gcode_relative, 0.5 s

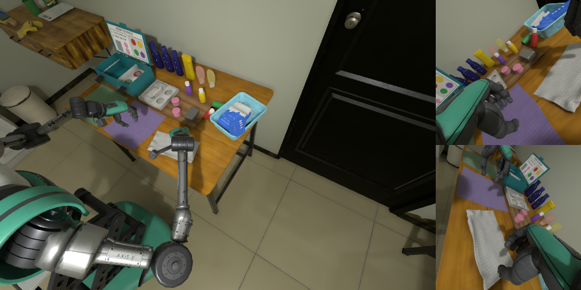R 507 -217 806, 6 6 -100, 60 79 8, 37, tips 15 21 124, 21 73 125, 4 73 125, -12 73 121, -28 76 109. L 506 54 828, 8 -1 -100, -97 23 -8, 34, tips 15 -22 125, 21 -71 125, 4 -71 125, -12 -71 122, -28 -73 109. Base. Camera 227 -613 1528, 42 30 -86, 48 -87 -7

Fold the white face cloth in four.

T1 G91 G1 X6.8 Y23.4 Z-7.0 A-1.3 B1.5 C14.8 S37.4
T2 G91 G1 X12.2 Y46.1 Z0.4 A0.2 B1.6 C-0.5 S33.8
